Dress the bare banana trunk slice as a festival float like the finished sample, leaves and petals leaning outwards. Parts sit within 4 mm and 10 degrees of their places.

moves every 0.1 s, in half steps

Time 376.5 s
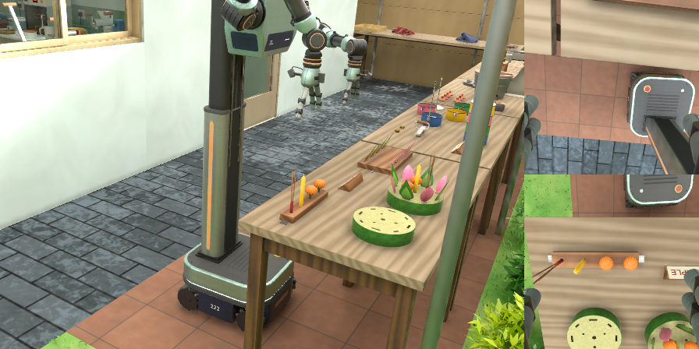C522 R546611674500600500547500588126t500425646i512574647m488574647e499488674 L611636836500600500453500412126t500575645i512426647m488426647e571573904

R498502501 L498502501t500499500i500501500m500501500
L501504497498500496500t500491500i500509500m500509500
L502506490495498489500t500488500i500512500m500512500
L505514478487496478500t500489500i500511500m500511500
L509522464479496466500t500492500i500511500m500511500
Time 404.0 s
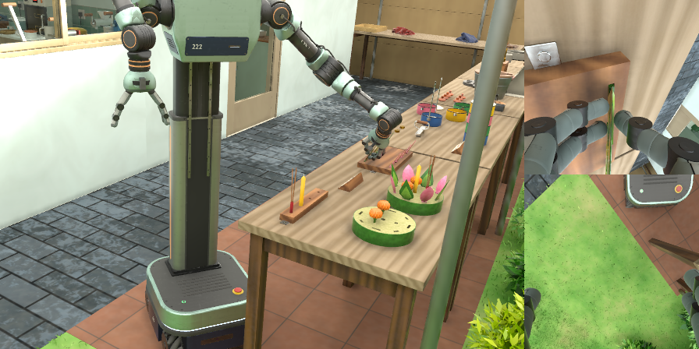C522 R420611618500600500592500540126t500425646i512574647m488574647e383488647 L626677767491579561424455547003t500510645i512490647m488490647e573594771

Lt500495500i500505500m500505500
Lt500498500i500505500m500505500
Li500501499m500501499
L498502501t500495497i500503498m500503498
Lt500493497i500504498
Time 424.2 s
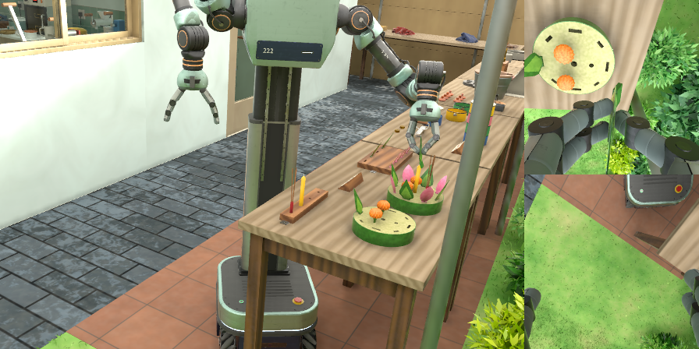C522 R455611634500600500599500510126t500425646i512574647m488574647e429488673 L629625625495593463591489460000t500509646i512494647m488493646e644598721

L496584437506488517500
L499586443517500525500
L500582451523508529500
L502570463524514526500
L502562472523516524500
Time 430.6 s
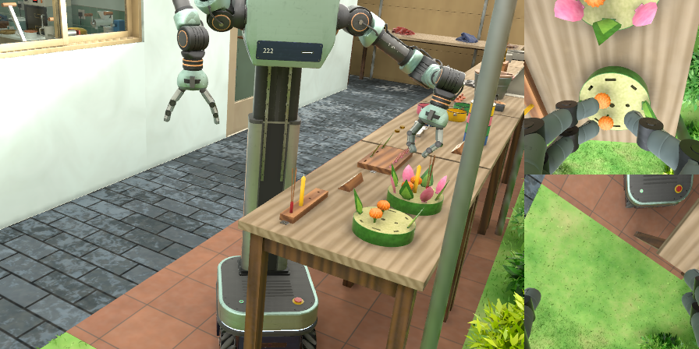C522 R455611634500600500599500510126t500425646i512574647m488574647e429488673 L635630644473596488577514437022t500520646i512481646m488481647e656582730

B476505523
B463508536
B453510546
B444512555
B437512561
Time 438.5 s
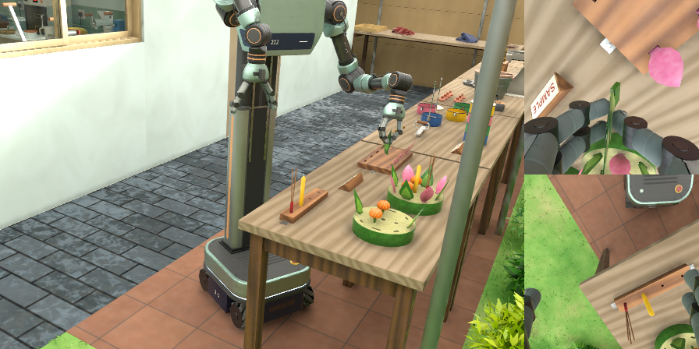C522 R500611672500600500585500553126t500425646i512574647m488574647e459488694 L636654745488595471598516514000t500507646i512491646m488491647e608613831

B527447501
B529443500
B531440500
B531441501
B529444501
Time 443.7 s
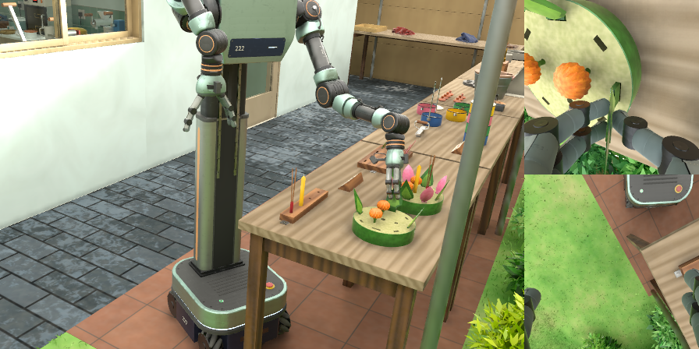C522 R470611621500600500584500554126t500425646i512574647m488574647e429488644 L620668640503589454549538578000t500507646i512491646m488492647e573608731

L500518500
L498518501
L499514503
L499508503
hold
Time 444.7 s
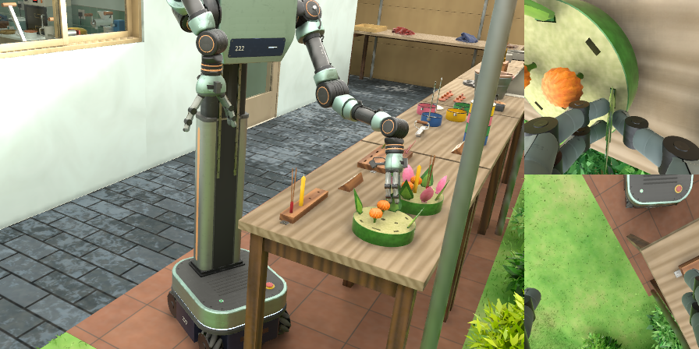C522 R470611621500600500584500554126t500425646i512574647m488574647e429488644 L620671640503589454549539578001t500509646i512490647m488490648e573608731

L501484511t500504499i500496499m500496499
L499468521t500508500i500492500m500493500
L500450531t500510500i500492500m500492500
L501438539m500494499
L502426541
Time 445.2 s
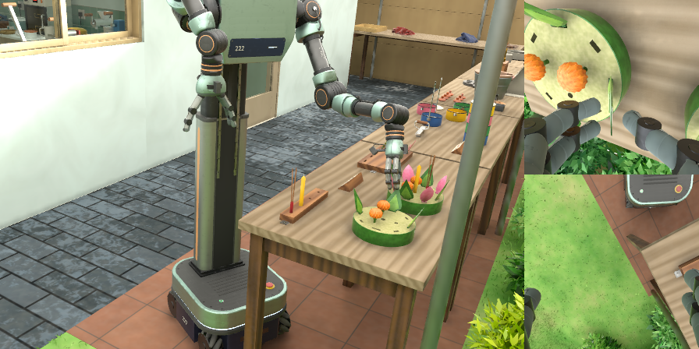C522 R470611621500600500584500554126t500425646i512574647m488574647e429488644 L620659646503589454549538578021t500520646i512481647m488482647e573611737

L501422544502498499500i500499500
L507420555504492500500m500499500
L513422572509486500500
L521430592511476499500
L526450608512468497500
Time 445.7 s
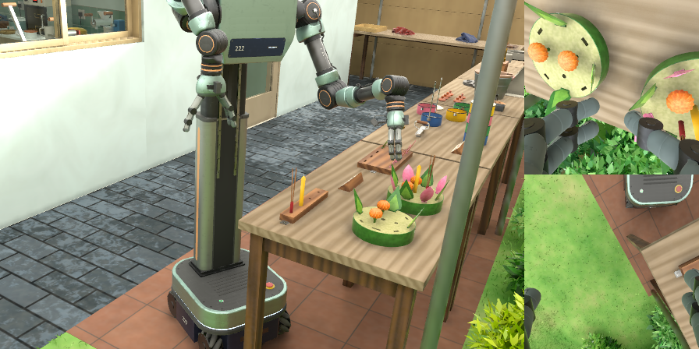C522 R470611620500600500584500554126t500425646i512574647m488574647e429488644 L623640665510591461539533586022t500520646i512481647m488481646e578613749

L532466620510462493500
L536482623507460492500
L539496626505458493500
L540506627503456492500
L541516625504456494500
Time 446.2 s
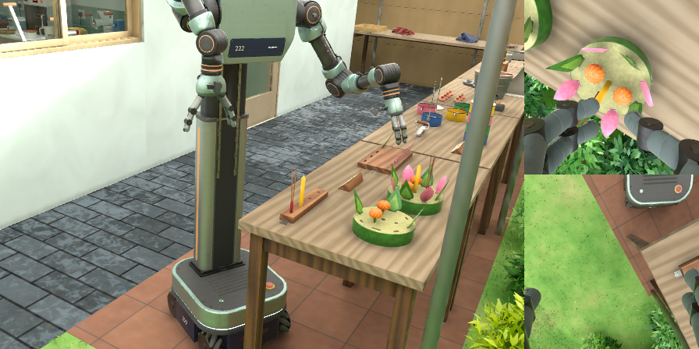C522 R470611621500600500584500554126t500425646i512574647m488574647e429488644 L634637697529592473506527596022t500520646i512481647m488481646e588607781

L544522621507456496500
L546526618512456501500
L547530615514454506500
L547534610518454514500
L550538607522452518500
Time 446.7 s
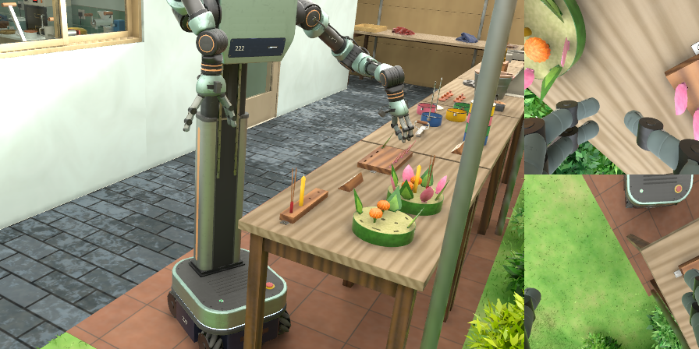C522 R470611621500600500584500554126t500425646i512574647m488574647e429488644 L646644727530595497467513593022t500520646i512481647m488481646e601585803

L554542607529448524500
L554544601533448526500
L547544588532452529500
L542542577532456529500
L535540567528460526500
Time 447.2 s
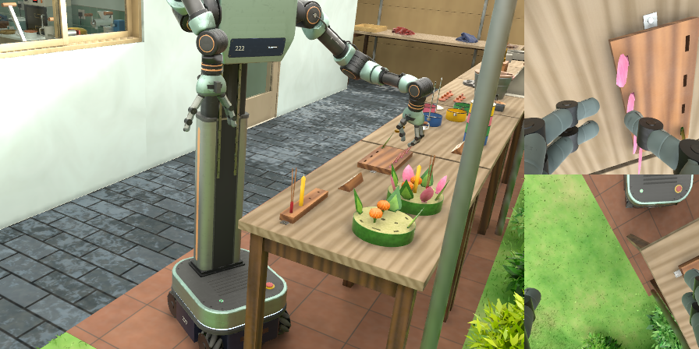C522 R470611621500600500584500554126t500425646i512574647m488574647e429488644 L658655752500595531431478569022t500520646i512481647m488481646e603590793

L528538553526468521500
L525536548522472518500
L519534540519478515500
L514532533514484511500
L506528522510490506500
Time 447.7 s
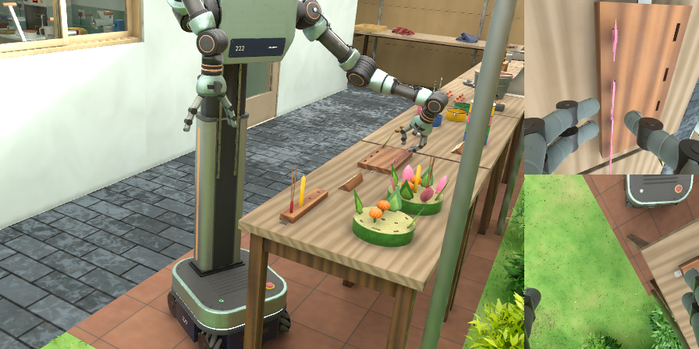C522 R470611621500600500584500554126t500425646i512574647m488574647e429488644 L663664763478587543423457548022t500520646i512481647m488481646e606593772

hold
hold
L500500500502502499500
hold
hold
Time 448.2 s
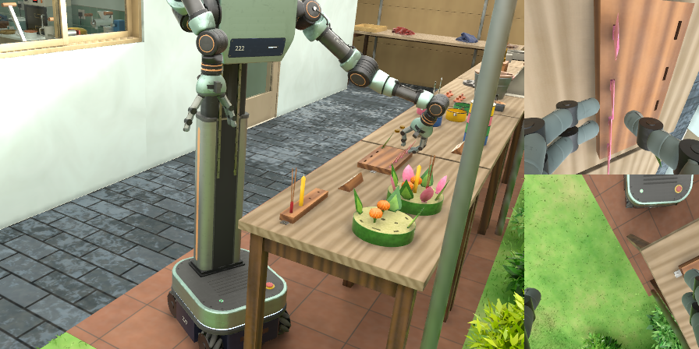C522 R470611621500600500584500554126t500425646i512574647m488574647e429488644 L663665763477586545423456547022t500520646i512481647m488481646e607592768

hold
L490520512t500494500i500505500m500504500
L484540521497500499500
L482550527t500494500i500505500m500505500
L486546527t500494500i500505500m500505500
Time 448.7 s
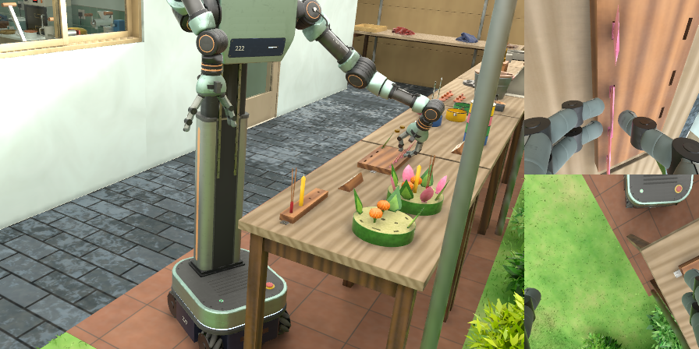C522 R470611621500600500584500554126t500425646i512574647m488574647e429488644 L661672767477587544423456547011t500514646i512486647m488485646e605594770

L488540521t500494500i500505500m500505500
L491528513t500494500i500505500m500505500
L496514506t500494500i500505500m500505500
Lt500499499i500505500m500505500
Lt500500499i500505500m500505500
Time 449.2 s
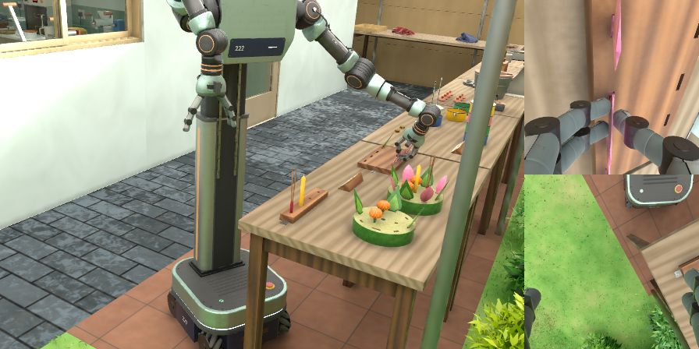C522 R470611621500600500584500554126t500425646i512574647m488574647e429488644 L659677770477587544423456547001t500509646i512492647m488492647e604595770

Lt500496498i500502499m500501499
Lt500491497i500503498m500502498
Lt500490497
L498498501i500504498m500503499
L500490500t500493497
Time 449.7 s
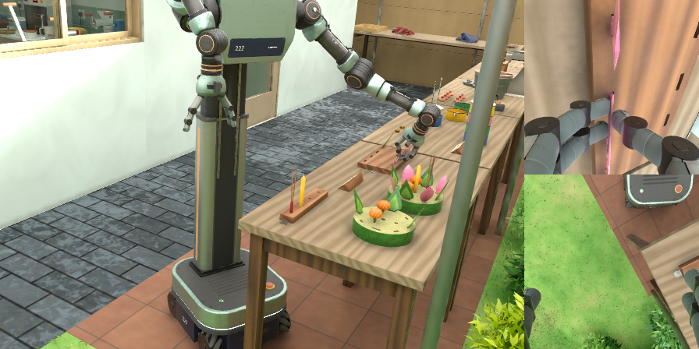C522 R470611621500600500584500554126t500425646i512574647m488574647e429488644 L659677770477587544423456547000t500507646i512491647m488491647e604595770

L502478499m500504498
L502468499m500505498
L499460498
L497444495500498496500
L491430486497494490500
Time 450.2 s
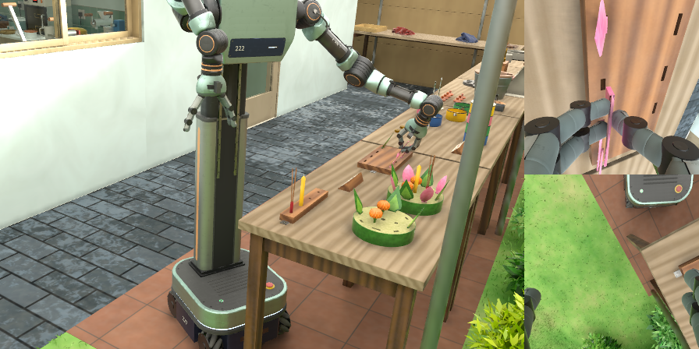C522 R470611621500600500584500554126t500425646i512574647m488574647e429488644 L660666768479588544422458546000t500507646i512492647m488491647e604594777

L482426473493490481500
L473430462490486474500
L465432450484482468500
L459436435479474461500
L452440419472466456500
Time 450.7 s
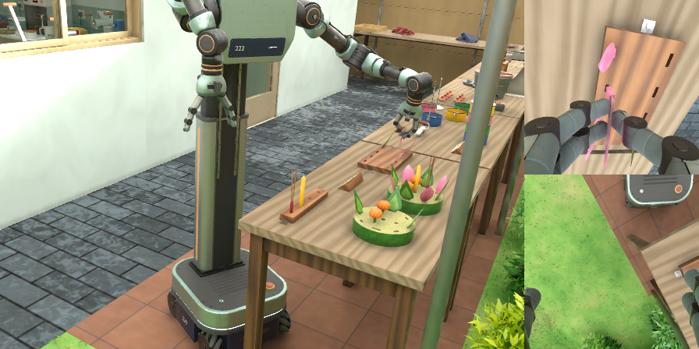C522 R470611621500600500584500554126t500425646i512574647m488574647e429488644 L653648755500595530407488536000t500507646i512492647m488491647e605583799

L444448407463458456500
L439456398455452458500
L437468395452448466500
L438474388447442474500
L442480386446440484500
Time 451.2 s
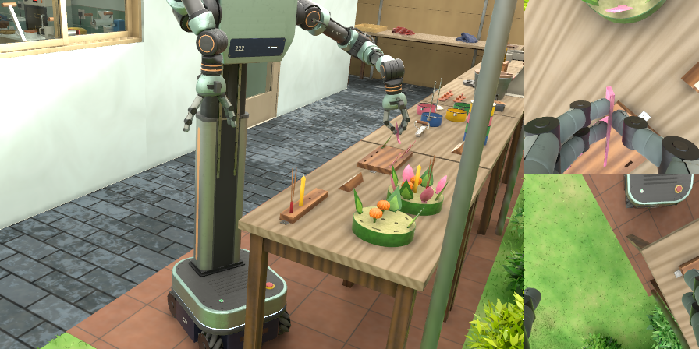C522 R470611621500600500584500554126t500425646i512574647m488574647e429488644 L638638727525597498404524488000t500507646i512492647m488491647e607573806

L444484385448438494500
L445490387452438506500
L448496389456438515500
L451502390464440522500
L447506383466436530500
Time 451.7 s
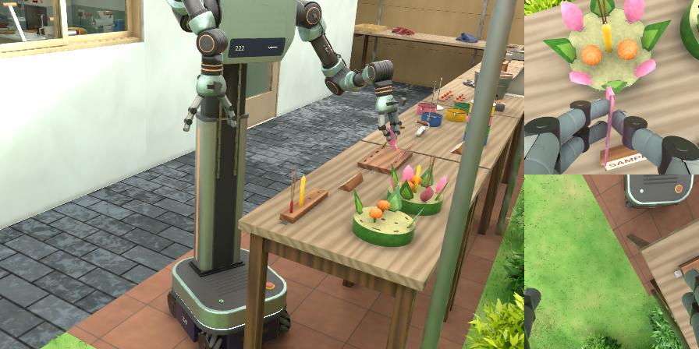C522 R470611621500600500584500554126t500425646i512574647m488574647e429488644 L624636697523594475426500433000t500507646i512492647m488491647e588606786

L448512381472438538500
L448516376477438545500
L450522380485440547500
L452528379490442547500
L454538382492444548500
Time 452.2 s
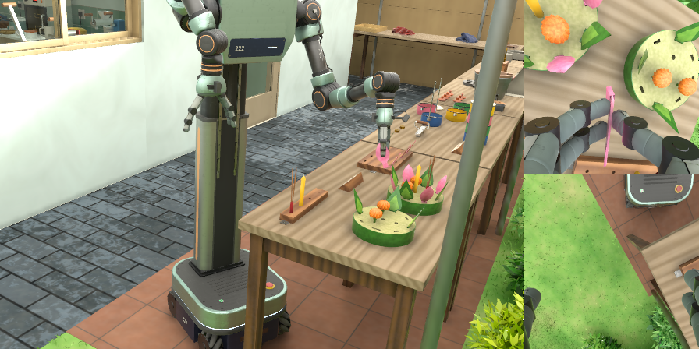C522 R470611620500600500584500554126t500425646i512574647m488574647e430488644 L611642665501594467479468408000t500507646i512492647m488491647e573615750

L458548387496448546500
L463562398496452542500
L468574411497460535500
L478572442498472523500t500495498i500506498m500506498
L489560472497486512500
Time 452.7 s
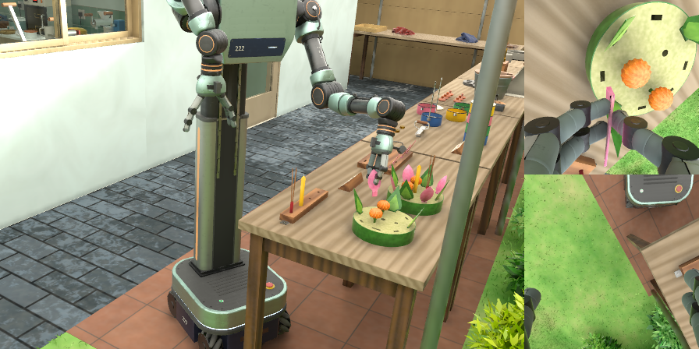C522 R470611620500600500584500554126t500425646i512574647m488574647e429488644 L603658642484592463522467408000t500507646i512492647m488491646e569609731

L497538495498494505500
hold
hold
hold
L504508500502500499500
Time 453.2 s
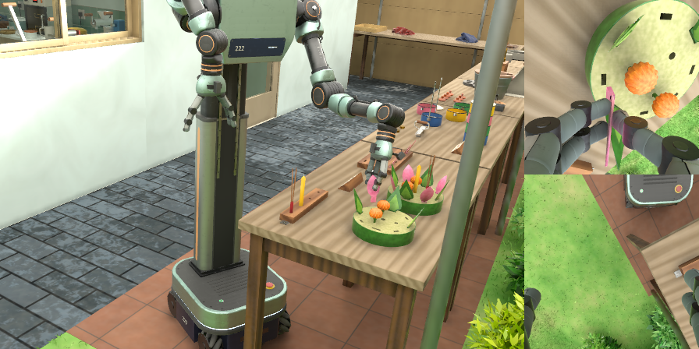C522 R470611621500600500584500554126t500425646i512574647m488574647e429488644 L603661642483591463523467409000t500508646i512492647m488491647e569609730

L508516498507498501500
L507520496
L504520498504498500500
L501520502
L501514502
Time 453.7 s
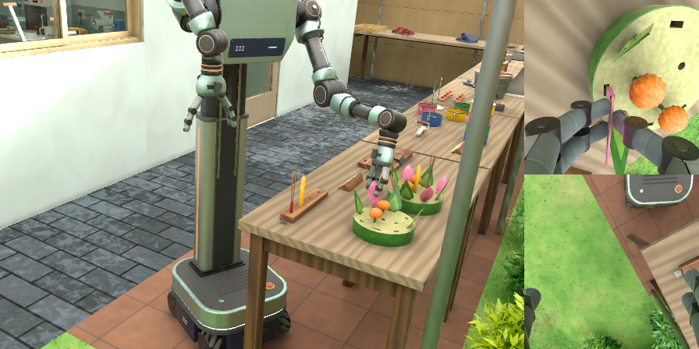C522 R470611620500600500584500554126t500425646i512574647m488574647e429488644 L604666641483593466525471408000t500508646i512492647m488491647e571607728

L499514503
L501514502
L499518503
L501518502
L499516503
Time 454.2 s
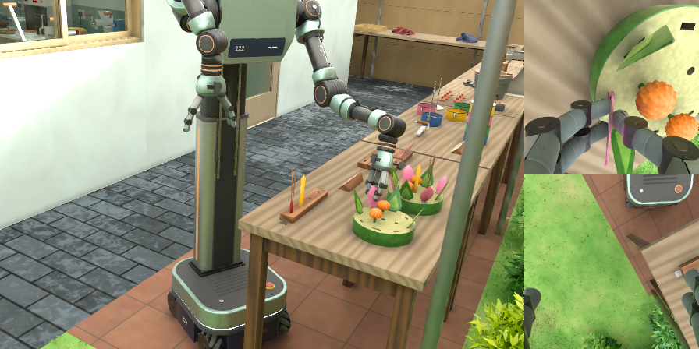C522 R470611621500600500584500554126t500425646i512574647m488574647e429488644 L604670641483593466525471408000t500508646i512492647m488492646e571607727

L500512500
L500508500
hold
L499502503
hold
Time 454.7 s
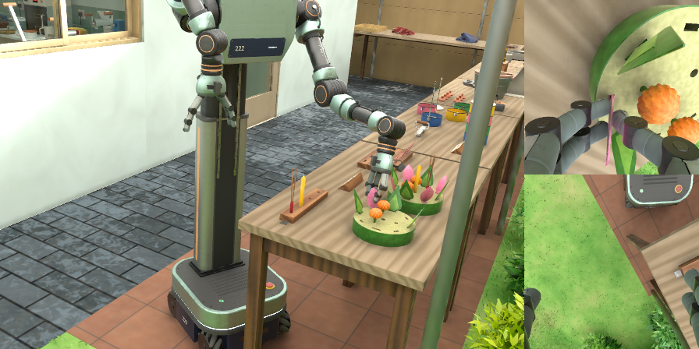C522 R470611621500600500584500554126t500425646i512574647m488574647e429488644 L604672641483593466525471408000t500508646i512492647m488492646e571606727

Lt500496498i500504498m500504498
L499500503t500499499i500501499m500501499
Lt500501500i500499500m500499500
L500498504t500502500i500498500m500498500
L500494504t500503500i500497500m500497500
L503482510t500504500i500496500m500495500
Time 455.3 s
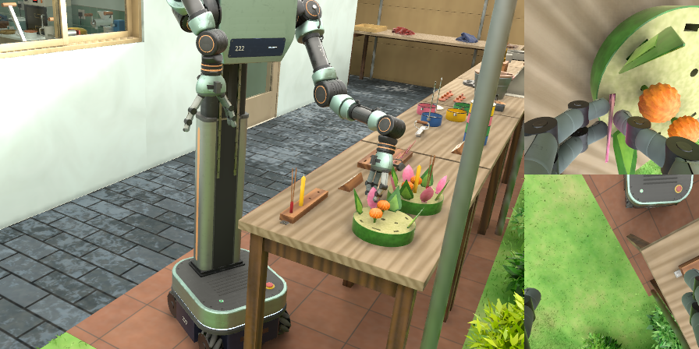C522 R470611621500600500584500554126t500425646i512574647m488574647e429488644 L604671641483593466525471408004t500511646i512489647m488489646e571607727

L505468515t500510500i500491500m500490500
L510452524m500493501
L511438532500502500500m500495500
L514436542501506497500
L517444554503514492500
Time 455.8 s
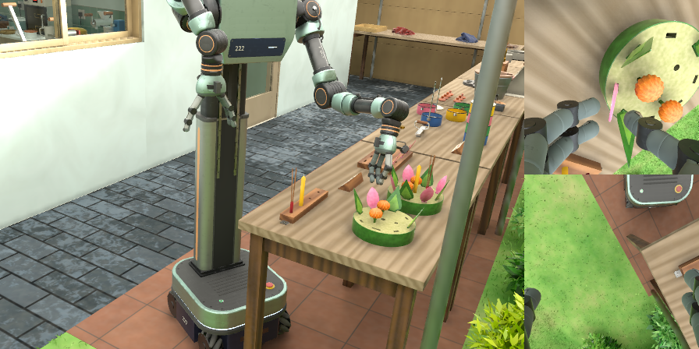C522 R470611621500600500584500554126t500425646i512574647m488574647e429488644 L607656649484593467522471407022t500520646i512481647m488481646e572610734

L525456579504526485500
L533466604506536479500t500500499
L538478619508542476500
L540484623509546473500
L537492622510548475500
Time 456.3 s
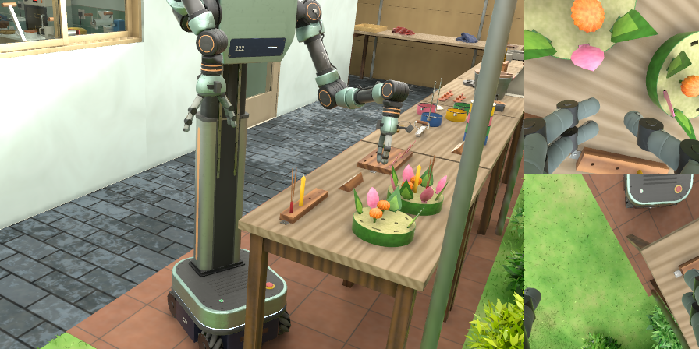C522 R470611621500600500584500554126t500425646i512574647m488574647e429488644 L616649677494597476483476405022t500520645i512481647m488481646e578613753

L537496622511550477500
L538500624514552478500
L540500623515554477500
L538502624519554480500
L538504624523556482500
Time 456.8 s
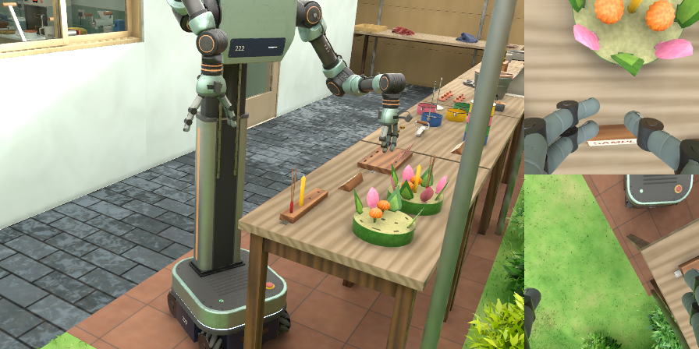C522 R470611621500600500584500554126t500425646i512574647m488574647e429488644 L627649709505599491438496422022t500520645i512481647m488481646e589606783

L539508621525556488500
L539508621527556491500
L540510623530558497500
L538510619532556502500
L539512621533556508500
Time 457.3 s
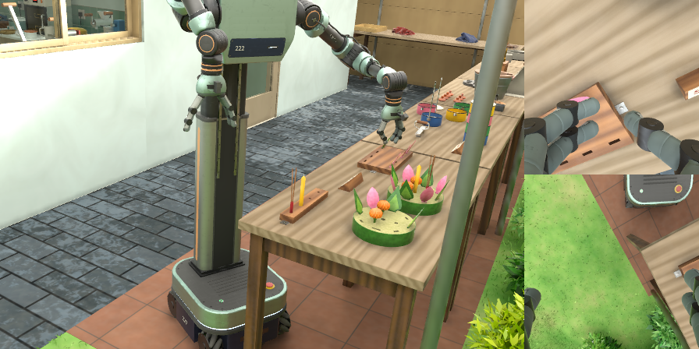C522 R470611621500600500584500554126t500425646i512574647m488574647e429488644 L637651741510599513407514465022t500520645i512481647m488481646e601583805

L538514619533556513500
L538516619533556517500
L540516623533556522500
L541518620533552526500
L540520618531550532500
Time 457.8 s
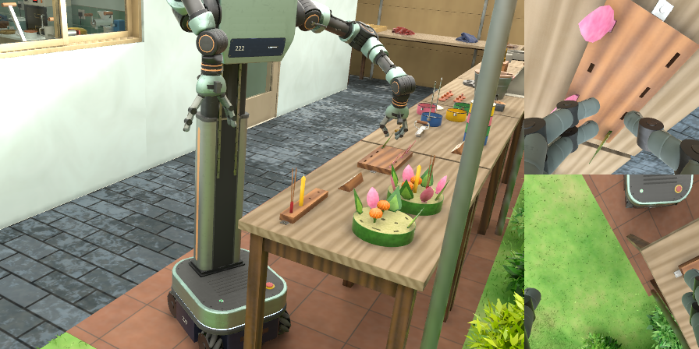C522 R470611621500600500584500554126t500425646i512574647m488574647e429488644 L647655773503593537401497515022t500520645i512481647m488481646e608564810

L536524620531548536500
L536524620529546537500
L536530614525542537500
L531532605522538536500
L520532577518528527500
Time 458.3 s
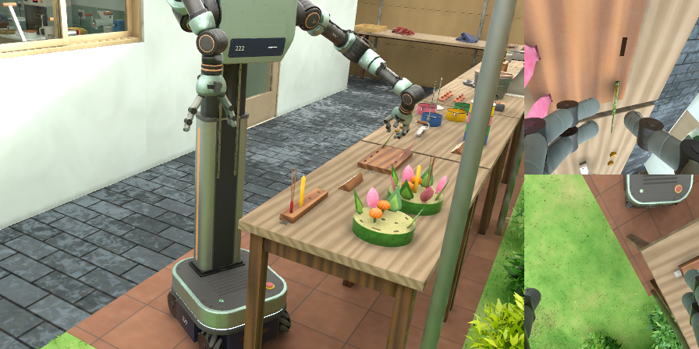C522 R470611621500600500584500554126t500425646i512574647m488574647e429488644 L656662802492581557420460544022t500520645i512481647m488481646e603576809

L510528548510516515500
L503518521505508506500
hold
hold
L497500499499500498500
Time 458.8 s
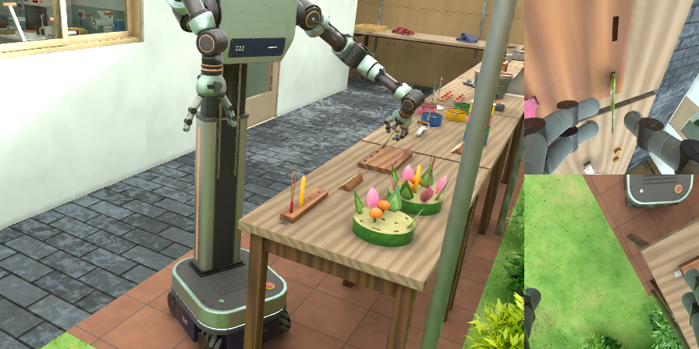C522 R470611621500600500584500554126t500425646i512574647m488574647e429488644 L657665806491579561424455547022t500520645i512481647m488481646e601582806

L498502501
hold
L499504503t500497500i500505499m500504500
L495518513t500496500i500506499m500505500
L492536529t500496500i500505500
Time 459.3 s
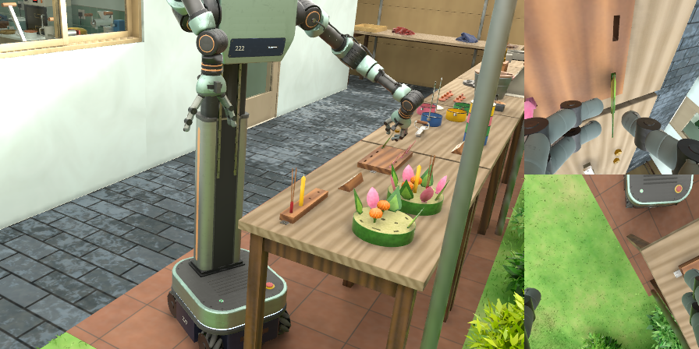C522 R470611621500600500584500554126t500425646i512574647m488574647e429488644 L657667808491579560424456547015t500517645i512485646m488484646e601582806

L492548537t500496500i500504500m500505500
L494548538t500496500i500504500m500505500
L494540529t500496500i500505500m500505500
L496526520t500496500i500505500m500505500
L496514511t500496500i500505500m500505500
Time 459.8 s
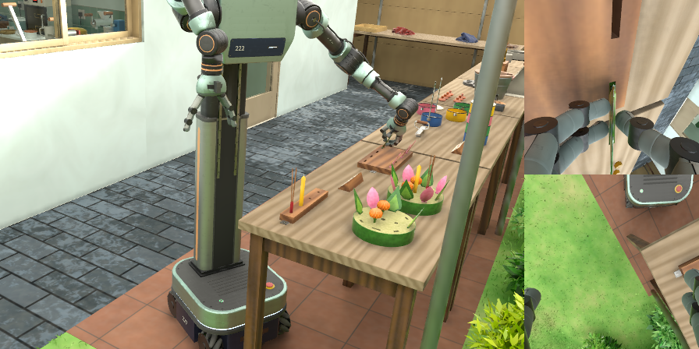C522 R470611621500600500584500554126t500425646i512574647m488574647e429488644 L655677816491579560424455547003t500511645i512491647m488491647e598588804

L498506505t500496500i500505500m500505500
Lt500501500i500501500m500501500
Lt500497499i500502499m500502499
Lt500495497i500503498m500503498
hold
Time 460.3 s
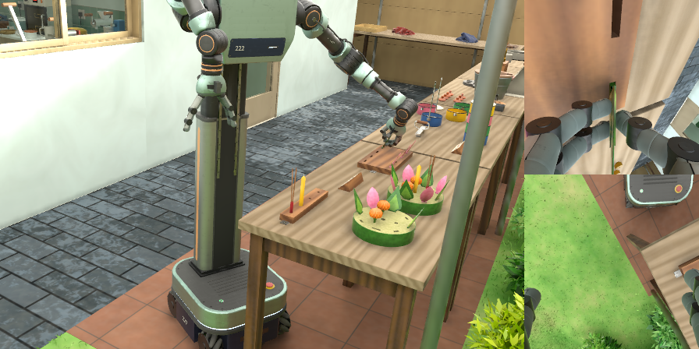C522 R470611621500600500584500554126t500425646i512574647m488574647e429488644 L655677816491579560424456547000t500510645i512493646m488493646e598588804

L498500501t500495498i500504498m500503498
L500490500
L502478499
L502470499m500503499
L505466496500502500500
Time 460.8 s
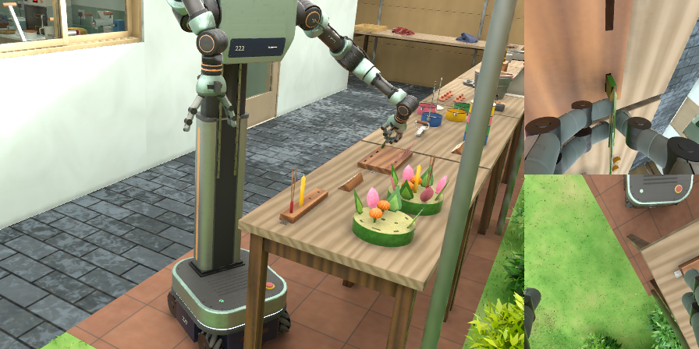C522 R470611621500600500584500554126t500425646i512574647m488574647e429488644 L656672815491579560424456547000t500510645i512493646m488493646e599585807

L514456482500508500500
L526448467500514500500
L547434455500520496500
L564418449503522492500
L571410450504522489500
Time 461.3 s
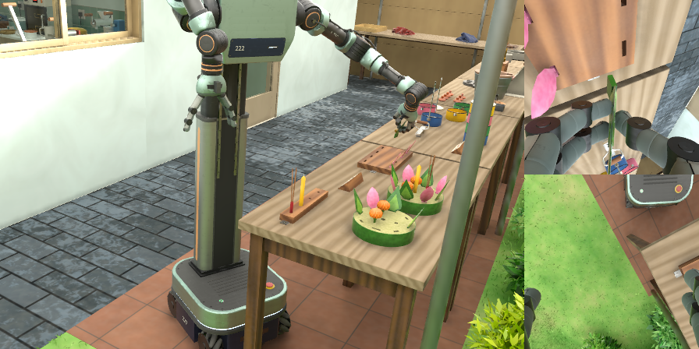C522 R470611621500600500584500554126t500425646i512574647m488574647e429488644 L667655805504579562430458558000t500510645i512493646m488493646e604575808

L574408451503522488500
L571404450502522486500
L566402448503522483500
L560400449503522483500
L557400448503522483500
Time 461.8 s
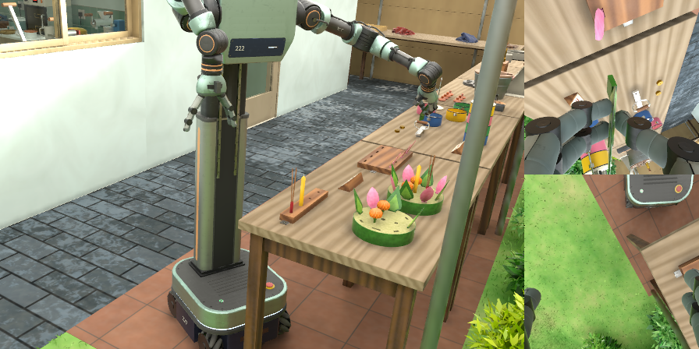C522 R470611621500600500584500554126t500425646i512574647m488574647e429488644 L686630792526575561438465570000t500510645i512493646m488493646e611565805

L550402447503520483500
L541412447502520486500
L526438454500518491500
L513462463499514494500
L505484478500508496500
